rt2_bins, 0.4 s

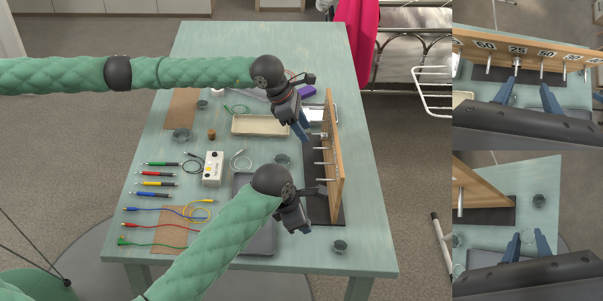R 964 -338 91, 45 10 -89, -7 -99 -15, 29. L 1056 -95 165, 47 -25 -85, -43 -90 3, 52. Base. Camera 639 -993 978, 16 73 -67, 97 -24 -4

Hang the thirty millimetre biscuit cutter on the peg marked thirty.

0 134 144 151 180 134 147 209 110 96 136 107 106 81 134 128 128 128
